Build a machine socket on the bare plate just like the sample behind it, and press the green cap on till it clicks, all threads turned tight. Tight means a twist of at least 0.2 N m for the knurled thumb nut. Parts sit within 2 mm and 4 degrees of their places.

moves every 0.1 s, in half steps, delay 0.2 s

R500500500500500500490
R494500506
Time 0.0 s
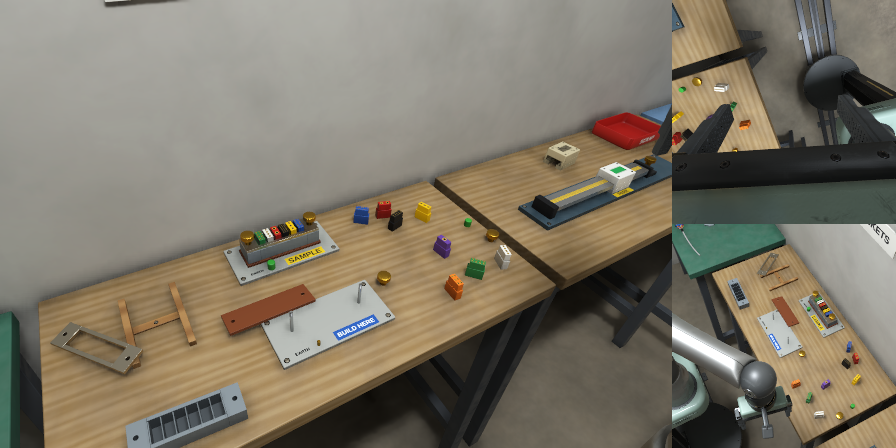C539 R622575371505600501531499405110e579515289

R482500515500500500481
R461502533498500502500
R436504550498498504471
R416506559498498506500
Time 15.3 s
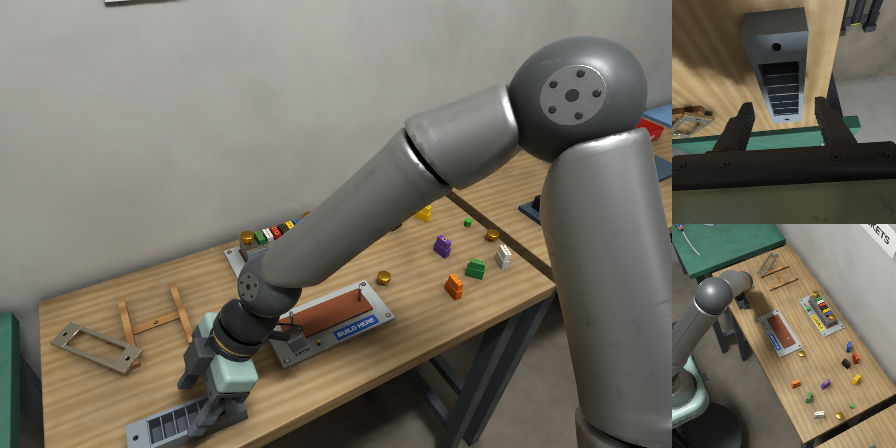C539 R454646326450583476543500410063e549535334

R498504500
R494512498
R492520496
R492526498
R494524498
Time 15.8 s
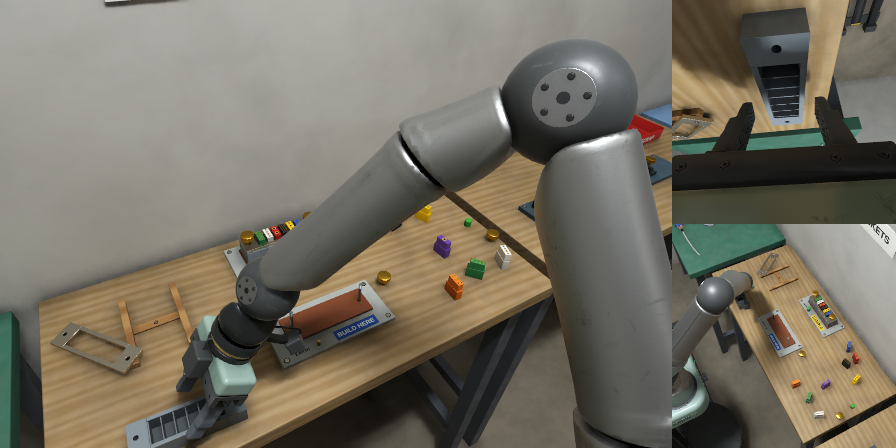C539 R453649325450583476543500410063e547537335

R496518498500500500492
R500512500
R500508500
R500504500
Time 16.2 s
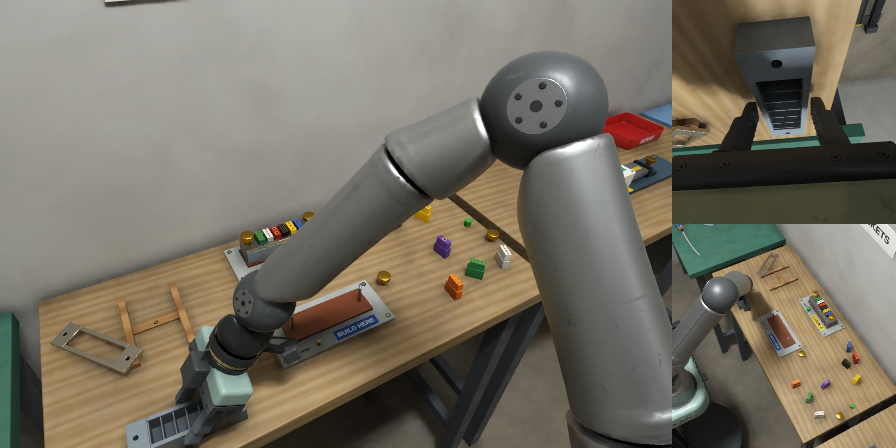C539 R452654325450583476543500410055e545540337

hold
R500500500500500500460
R500500500500500500460
R500500500500500500490
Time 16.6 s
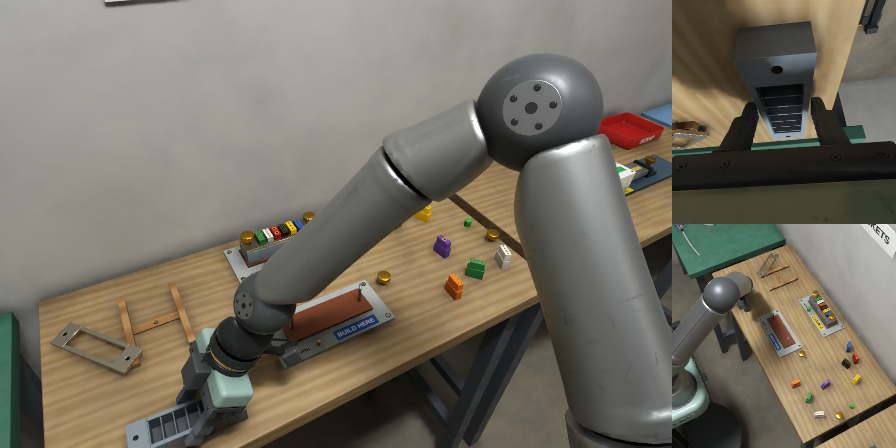C539 R452654325450583476543500410046e545540338

R500500500500500500490
R500500500500500500490
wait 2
R500488500
R502472502
R512454512
R527440529
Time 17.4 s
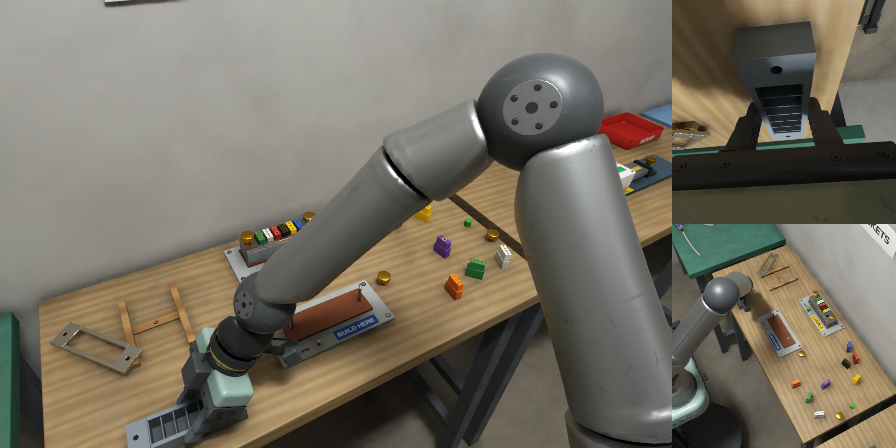C539 R453651325450583476543500410047e546538336

R547442549500498500500
R562452564500496500500e568480494
R570466574e568488500
R574474576500498502500e564496504
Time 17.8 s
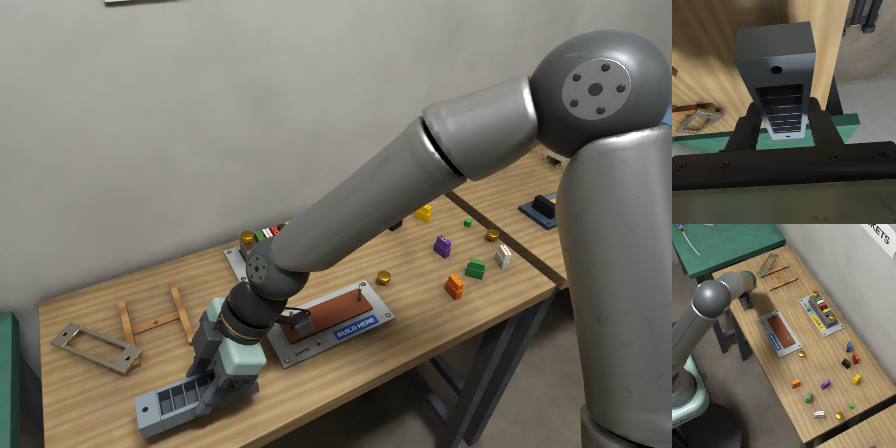C539 R462639335451583475544500410047e559532333

R576482578500496502500e560502506
R576486578500496500500
R574492576
R574496576500498500500
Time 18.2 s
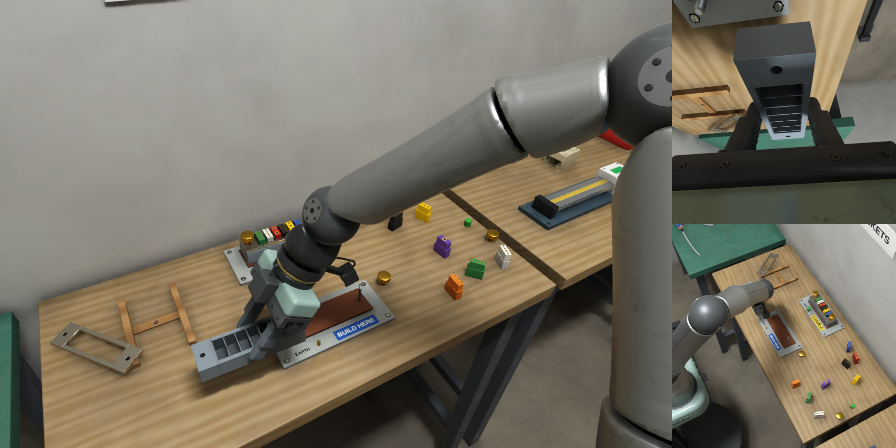C539 R477635350450583474547500411047e572532334

R570500572
R564502566498498500500
R552504556500498500500
R541508543
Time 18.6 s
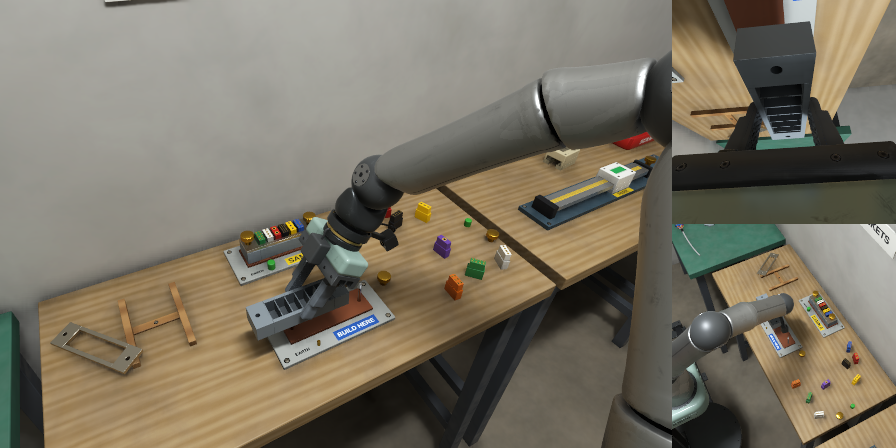C539 R493635367451583473548500412047e582535337

R523512523
R510512508
R502508502
hold
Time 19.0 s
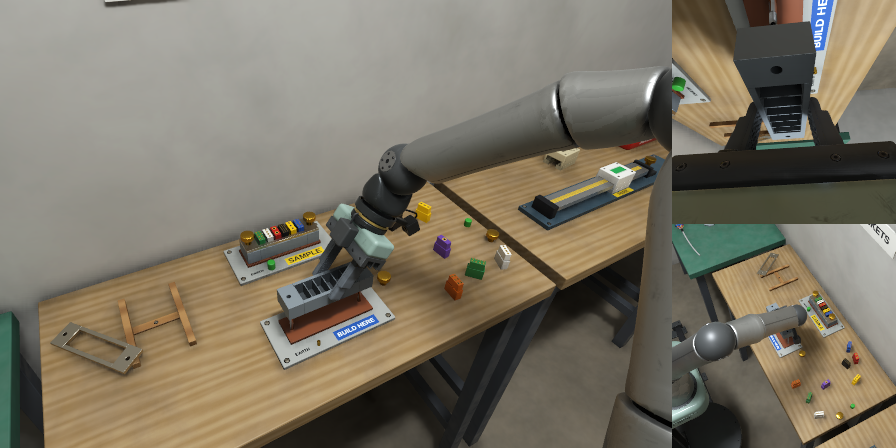C539 R501637374451583473549500413047e585538340

hold
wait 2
R500502500
R500504500
R500506500
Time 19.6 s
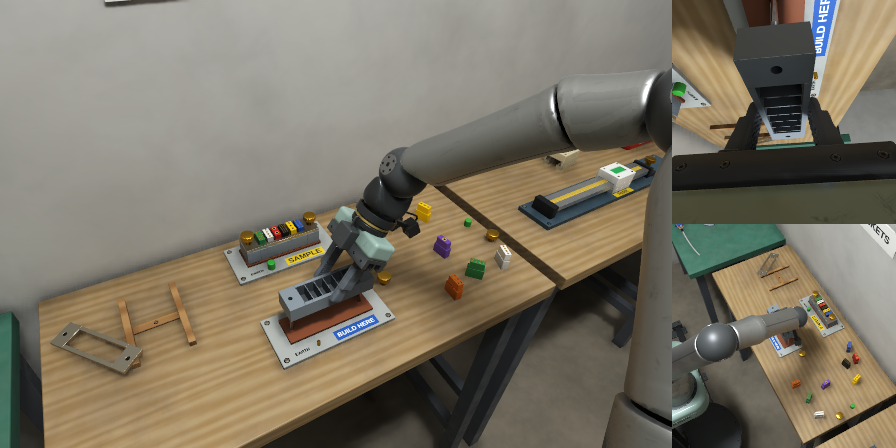C539 R501638374451583473548500413047e585538340

R500508500
R500508500
R500508500
R502508500
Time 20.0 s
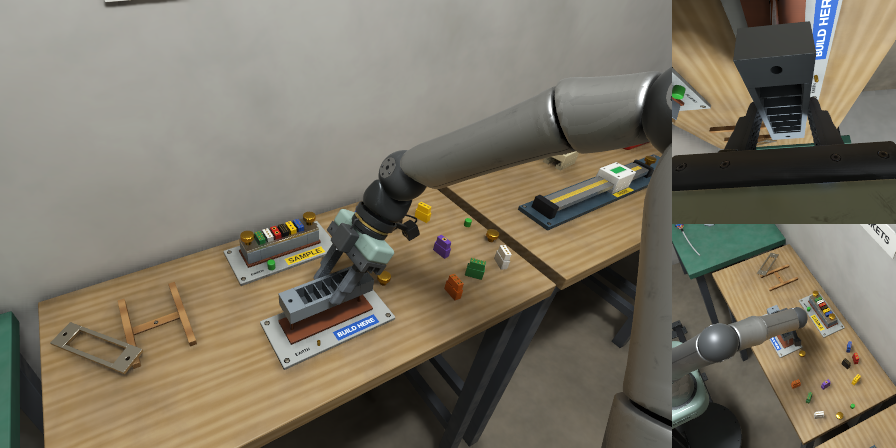C539 R501640374451583473548500413047e585539341

R502508500
R500506500
R500504500
hold
